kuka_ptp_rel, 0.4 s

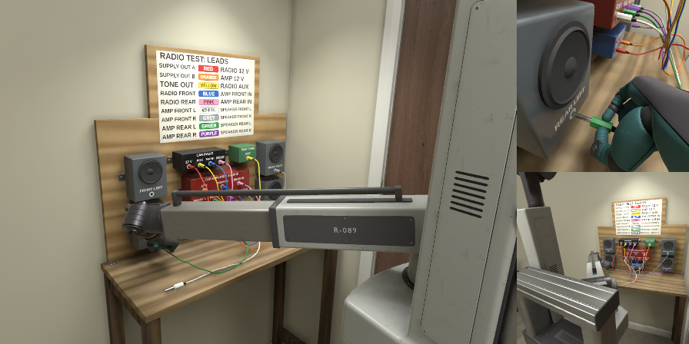R joints -40 82 270 -47 -80 135, 755 388 908, 49 10 -87, 21 -98 1, 0, tips 17 36 105, 19 57 102, 7 33 70, -8 29 64, -17 31 56. Torso joints 679. Base. Camera -273 644 1419, 83 -50 -24, -51 -86 2

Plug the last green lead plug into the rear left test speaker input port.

PTP_REL {A1 0.00, A2 0.00, A3 1.9, A4 0.00, A5 -0.01, A6 0.00}
